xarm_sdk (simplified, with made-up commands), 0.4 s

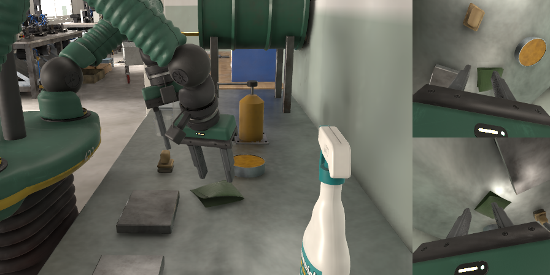R 510 -51 96, 12 40 -91, -97 24 -2, 50. L 402 93 116, 24 -6 -97, 92 34 21, 50. Base. Camera 605 -837 431, -14 94 -31, 99 14 -1
right.set_servo_cartesian([509.7, -50.6, 96.2, -178.5, 24.6, -103.5])
right.set_gripper_position(384)
left.set_servo_cartesian([402.4, 93.2, 116.1, 167.9, 8.1, 108.5])
left.set_gripper_position(386)
base.move(0.0, 0.0, 0.0)

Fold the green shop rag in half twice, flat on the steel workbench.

right.set_servo_cartesian([516.2, -10.3, 76.0, -178.6, 18.5, -76.9])
left.set_servo_cartesian([402.6, 93.2, 115.9, 167.9, 8.1, 108.5])
base.move(0.0, -0.1, 0.0)
